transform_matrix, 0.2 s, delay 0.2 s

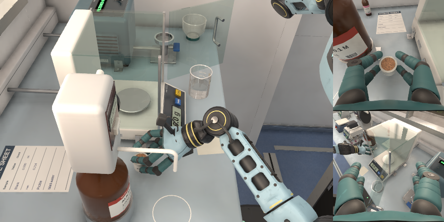R 440 -343 1231, 55 62 -56, 75 -67 0, 112, tips 19 -66 131, 19 66 131, -19 66 131, -19 -66 131. L 563 60 944, 83 5 -56, 1 -100 -7, 25, tips 19 22 131, 19 -20 130, -19 -26 131, -19 26 131. Camera 496 521 1555, 1 -72 -70, -100 -4 2
right matrix: 0.371 0.745 0.554 0.440 0.414 -0.667 0.619 -0.343 0.831 -0.001 -0.556 1.231; gripper: 0.112; thumb: 0.019 -0.066 0.131; index: 0.019 0.066 0.131; middle: -0.019 0.066 0.131; ring: -0.019 -0.066 0.131
left matrix: 0.561 0.009 0.828 0.563 -0.054 -0.997 0.048 0.060 0.826 -0.072 -0.559 0.944; gripper: 0.025; thumb: 0.019 0.022 0.131; index: 0.019 -0.020 0.130; middle: -0.019 -0.026 0.131; ring: -0.019 0.026 0.131

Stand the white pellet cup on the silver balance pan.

right matrix: 0.370 0.746 0.554 0.440 0.415 -0.666 0.620 -0.343 0.831 0.000 -0.556 1.231
left matrix: 0.561 0.003 0.828 0.557 -0.059 -0.997 0.044 0.057 0.825 -0.073 -0.560 0.947; gripper: 0.030; thumb: 0.019 0.023 0.131; index: 0.019 -0.023 0.131; middle: -0.019 -0.021 0.131; ring: -0.019 0.022 0.131
